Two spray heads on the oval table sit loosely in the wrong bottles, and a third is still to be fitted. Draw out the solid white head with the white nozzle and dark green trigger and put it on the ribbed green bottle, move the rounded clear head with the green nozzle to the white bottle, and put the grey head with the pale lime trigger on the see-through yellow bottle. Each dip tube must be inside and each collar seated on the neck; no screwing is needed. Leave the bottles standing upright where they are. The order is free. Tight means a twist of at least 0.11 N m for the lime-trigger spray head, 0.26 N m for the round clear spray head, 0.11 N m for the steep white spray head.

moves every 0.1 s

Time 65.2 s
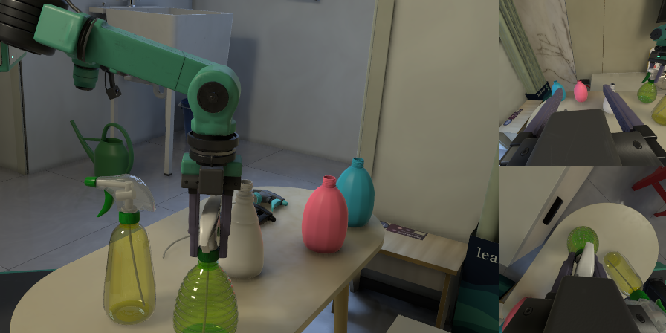C518 R487594435500600500401500486031e418515458 L462550551591517461461501408080e383541643

R499498501500447500500
R499498501500447500500
R499499501500448500500e500499502
R499499501500448500500
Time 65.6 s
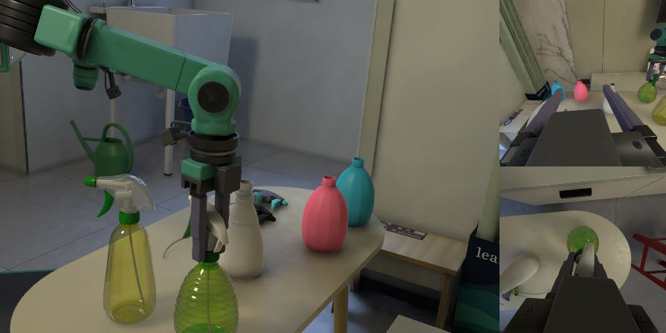C518 R487594435500600500441500419031e419515459 L462550551591517461461501408080e384542643

R499498501500447500500
R498499501500447500500
R498499501500447500500
R499499500500448500500e500499502
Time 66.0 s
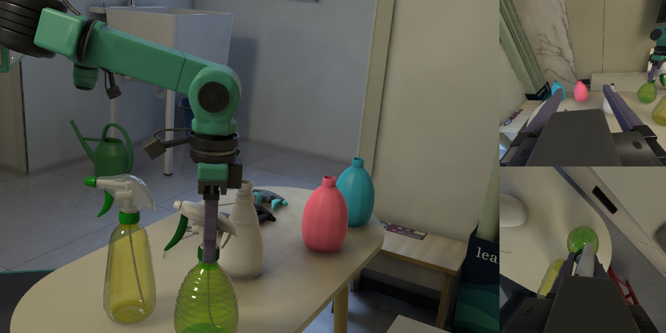C518 R487594435499600500517500402031e418516458 L462550551591517461461501408080e384542643

R499498501500448499500 Le501499500
R499498501500447500500
R498499501500447500500
R499499501500447500500
